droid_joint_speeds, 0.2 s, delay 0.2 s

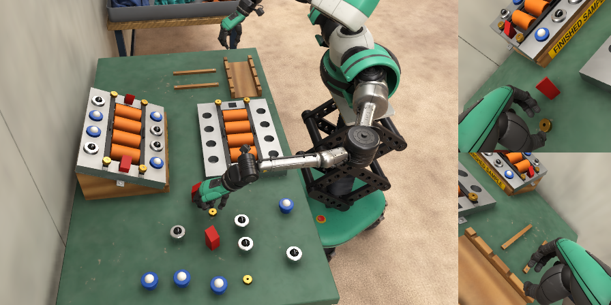R joints 77 87 -50 128 81 -70 28, 463 -280 140, 0 0 -100, 97 25 0, 24, tips 15 27 124, 24 66 125, 6 66 126, -10 40 66, -21 39 59. L joints 87 70 -73 68 97 -55 -22, 613 491 40, 0 0 -100, -97 26 0, 32, tips 15 -23 124, 23 -71 125, 6 -71 125, -10 -40 66, -22 -39 59. Torso joints 188. Base. Camera 657 1311 1061, -8 -71 -70, -99 12 0

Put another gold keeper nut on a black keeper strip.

[0.00, 0.00, 0.00, 0.00, 0.00, 0.00, 0.00, 0.75, 0.000, 0.000, 0.000, 0.000, 0.000, 0.000, 0.000, 0.000, 0.000, 0.000, 0.000, 0.000, 0.000, 0.000, 0.000, -0.07, -0.02, 0.00, -0.03, 0.02, 0.07, -0.03, 0.67, 0.000, 0.000, 0.000, 0.000, 0.000, 0.000, 0.000, 0.000, 0.000, 0.000, 0.000, 0.000, 0.000, 0.000, 0.000, 0.000, 0.000, 0.000, 0.00]
